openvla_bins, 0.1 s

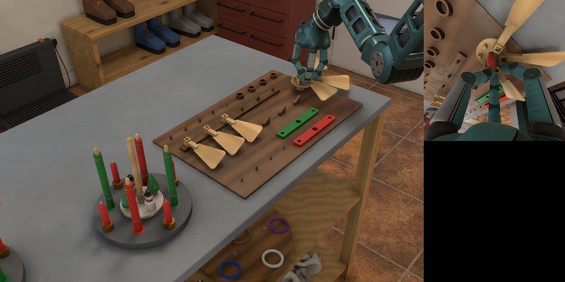R 268 -181 1261, -6 86 51, 83 33 -46, 5, tips 0 -6 153, 18 11 151, -6 3 153. Base. Camera 690, -5 -80 -60

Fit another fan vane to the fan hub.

127 130 129 131 131 124 45 128 129 127 127 127 127 129 128 126 128 128 128
